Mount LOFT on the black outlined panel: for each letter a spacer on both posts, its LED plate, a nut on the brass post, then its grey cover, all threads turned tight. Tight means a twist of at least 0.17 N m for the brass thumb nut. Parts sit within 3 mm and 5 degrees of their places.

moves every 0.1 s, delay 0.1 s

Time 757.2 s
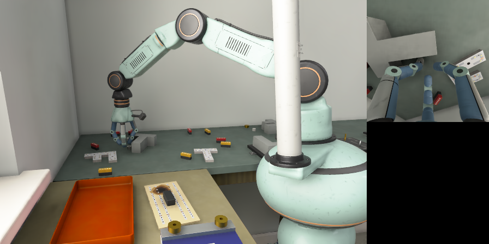C515 R442587501500600501424501435026t500479646i518511646m482511646e510478473

R500507500
R500504500
R499502499
R497502497
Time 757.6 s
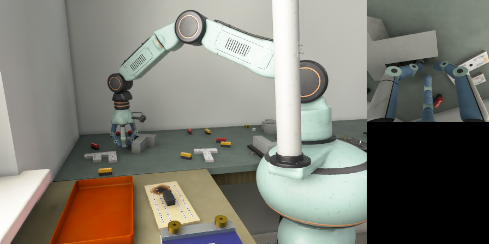C515 R441589501500600501424501435026t500479646i518511646m482511646e510480474

R494502495t500499501
R493502493
R493502493
R494502495
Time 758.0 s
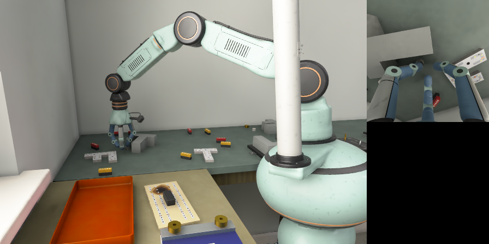C515 R439589498501600501424501435026t500479646i518511646m482511646e509481472

R496498497
R498494499t500499501
R500494500
hold
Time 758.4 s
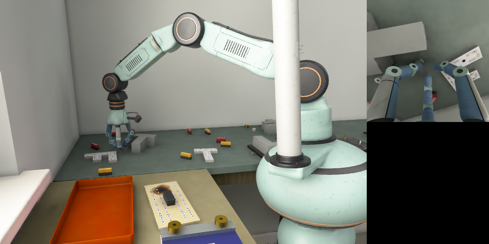C515 R438587497501600501424501435027t500478647i518511646m482511646e509481472

R500499500t500501499
hold
hold
hold
R502497502500496500500
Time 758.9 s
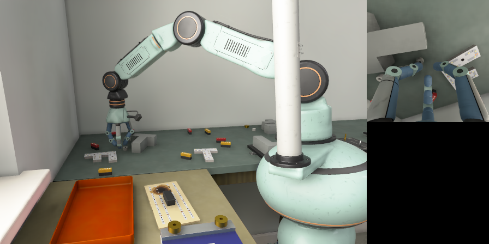C515 R438587497500600501424501435026t500479646i518511646m482511646e509480472

R505495504500491500500
R508496507500486500500
R510499509500484500500
R508502508500487500500
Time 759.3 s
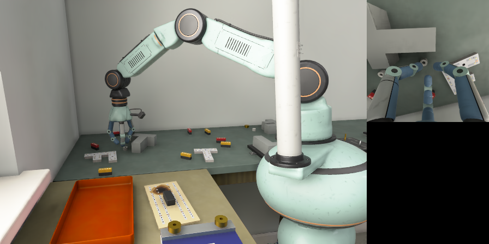C515 R441586500500600501438501422026t500479646i518511646m482511646e511478473

R505504504500492500500
R502503501
R500501500500499500500
R500500500
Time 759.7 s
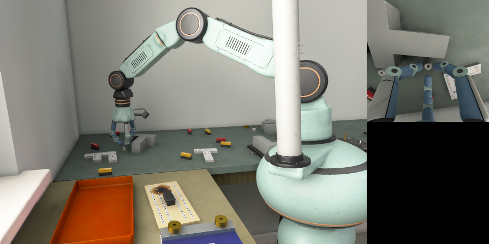C515 R442587501500600501444501417026t500479646i518511646m482511646e511478474

hold
R500501500
R500507500
R500513500
R500513500
R500509500
